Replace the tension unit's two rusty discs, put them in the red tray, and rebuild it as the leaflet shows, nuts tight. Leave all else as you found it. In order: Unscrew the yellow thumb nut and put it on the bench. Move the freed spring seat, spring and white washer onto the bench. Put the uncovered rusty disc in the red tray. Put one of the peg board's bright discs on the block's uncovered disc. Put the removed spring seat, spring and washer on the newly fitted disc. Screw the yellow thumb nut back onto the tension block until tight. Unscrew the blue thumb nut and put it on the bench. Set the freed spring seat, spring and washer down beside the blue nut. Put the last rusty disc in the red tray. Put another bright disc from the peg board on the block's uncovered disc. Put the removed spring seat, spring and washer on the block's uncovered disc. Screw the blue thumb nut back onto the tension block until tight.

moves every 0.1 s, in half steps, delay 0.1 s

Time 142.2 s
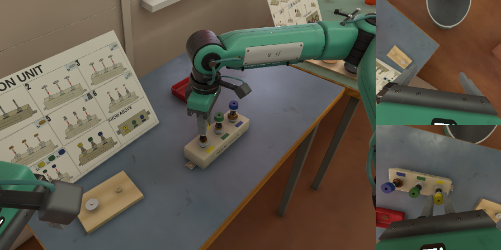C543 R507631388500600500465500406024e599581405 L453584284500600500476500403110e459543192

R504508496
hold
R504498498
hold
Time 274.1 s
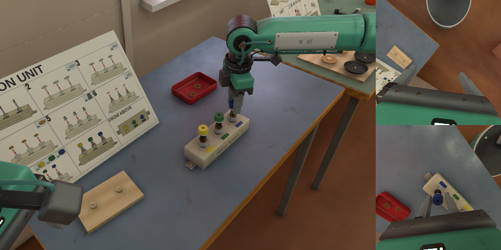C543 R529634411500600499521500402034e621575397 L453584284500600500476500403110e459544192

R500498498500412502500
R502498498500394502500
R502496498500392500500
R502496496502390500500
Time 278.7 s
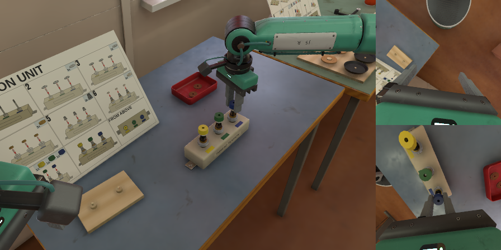C543 R528634412501600501454500589025e621576398 L453584284500600500476500403110e459544192

R504498496500610500500
R504498496500610500500e498504502
R504498496500608500500
R504498496500608500500
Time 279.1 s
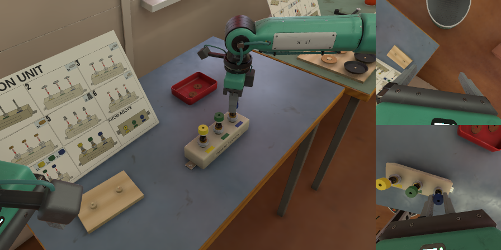C543 R528634412500600500536500593025e621576398 L453584284500600500476500403110e459544192

R504498496498610500500
R504498494498610500500e496504502
R504498494498610500500
R504498494498608500500
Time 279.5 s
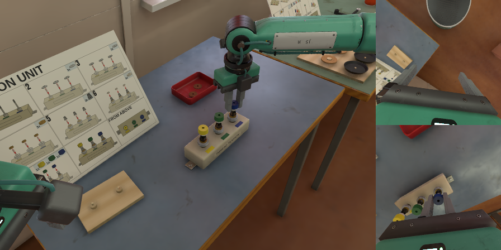C543 R528634412500600500596500526025e621576397 L453584284500600500476500403110e459544192

R502498494498608500500
R502498494498608500500
R502498494498610500500e498504502
R502498496500610500500
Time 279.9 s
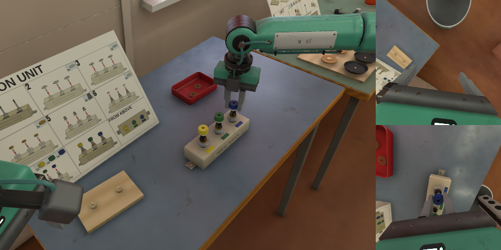C543 R529634412500600499589500455025e621575397 L453584284500600500476500403110e459544192

R502498496500608500500
R502498496500600500510
R502498496500564502509
R502498496500522502500
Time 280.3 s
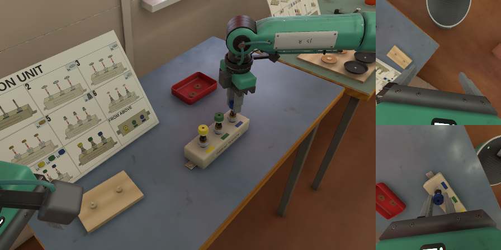C543 R529635412500600500529500404035e621574397 L453584284500600500476500403110e459544192

hold
R500498498500492500500
R500498498500454500500e496512504
R502498498500412500500
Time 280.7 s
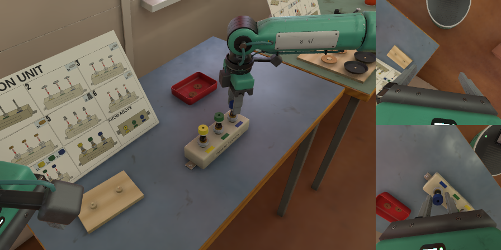C543 R529635411499600499526500404034e621575397 L453584284500600500476500403110e459544192

R502496498500394500500
R502496498500392500500
R500498498502390500500
R500498498502390500500
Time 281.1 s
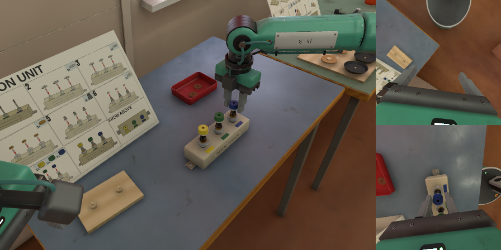C543 R529635412500600498587499452034e621575397 L453584284500600500476500403110e459544192

R502498496500390500500e494510504
R502498498500392500500
R502496498502392500500
R502496498502390500500
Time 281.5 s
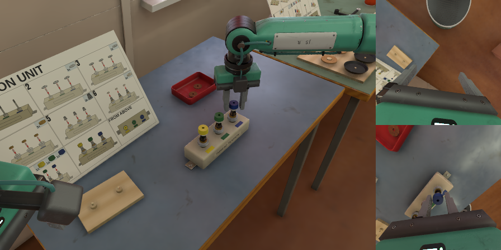C543 R529635412501600499595500533034e621576398 L453584284500600500476500403110e459544192

R502498498500390500500
R502498498500390500500e494510504
R500498498500392500500
R500498496500392500500
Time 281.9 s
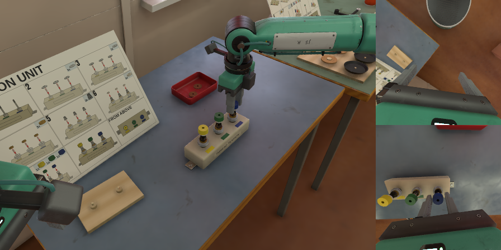C543 R529635412501600500548500588034e621576398 L453584284500600500476500403110e459544192

R502498496500390500500
R502496498500392500500
R500496498500392500500
R500498498500390500500e498508502
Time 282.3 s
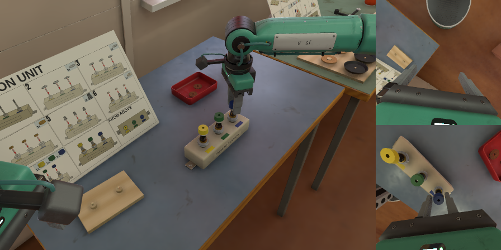C543 R529635412501600501458500591034e620576398 L453584284500600500476500403110e459544192

R502498498500390500500
R502498498500390500500
R502496498500392500500
R500496496500392500500
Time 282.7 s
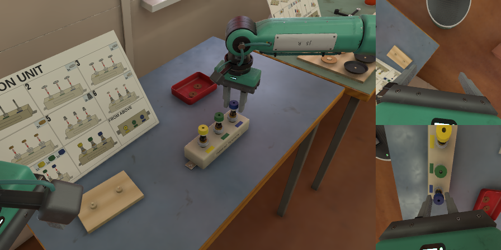C543 R529635412500600501404500529034e621576397 L453584284500600500476500403110e459544192

R500498496500390500500e500510502
R502498498500392500500
R502498498500392500500
R502498498500398500500
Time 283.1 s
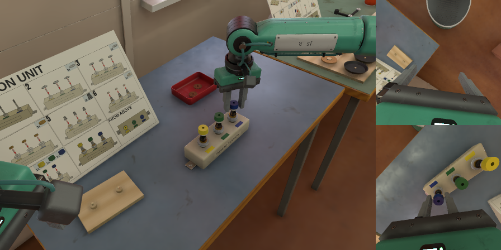C543 R529635412499600500414500449034e621577397 L453584284500600500476500403110e459544192

R500496498500436500500
hold
hold
R502498496500500500481
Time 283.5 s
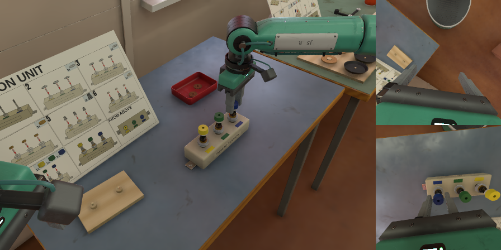C543 R529634412499600500440499420034e621577397 L453584284500600500476500403110e459544192

hold
R502498498
hold
hold
hold
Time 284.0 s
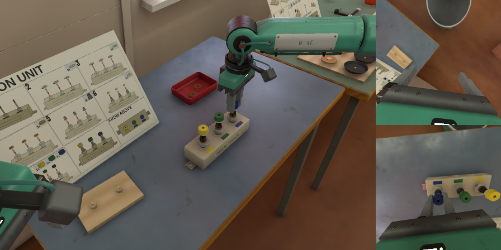C543 R529634412499600500440500420025e621577397 L453584284500600500476500403110e459544192

R502498498500546500500
R502498498500594500500
R502498498500608502500e496506502
R502498498500608502500
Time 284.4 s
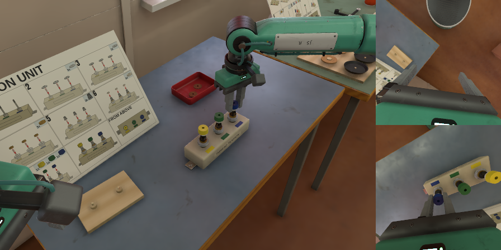C543 R529635411500600500411500455025e621576397 L453584284500600500476500403110e459544192

R502498498500610500500
R502498498500610500500
R502498498500610500500
R504498498500610500500
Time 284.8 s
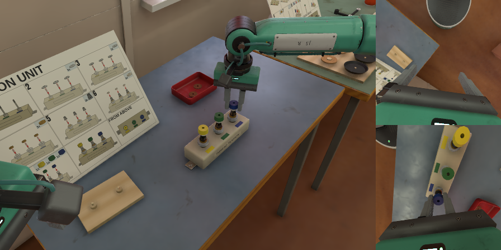C543 R528635411500600501407500536025e621577398 L453584284500600500476500403110e459544192

R504498498500608500500e498506502
R504498498500608500500
R504498498500610500500
R504498496500610500500
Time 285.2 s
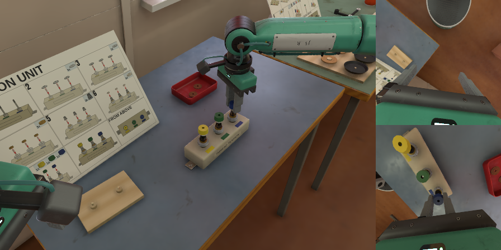C543 R528635412500600500464500593025e621577398 L453584284500600500476500403110e459544192

R504498496500608500500
R504498496500610500500e498504502
R504498496500610500500
R504498496498608500500
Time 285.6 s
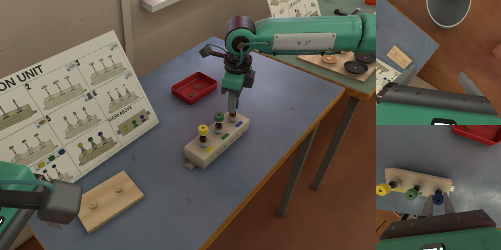C543 R528635412500600500545500589025e621576398 L453584284500600500476500403110e459544192

R504498494498608500500
R504498494498610500500e498504502
R504498494498610500500
R504498494498610500500
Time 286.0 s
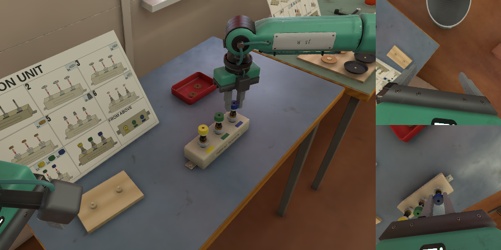C543 R528635412500600499599500516025e621576398 L453584284500600500476500403110e459544192

R504498494500608500500
R502498494500610500500
R502498494498608500500e498506502
R502498494498608500500
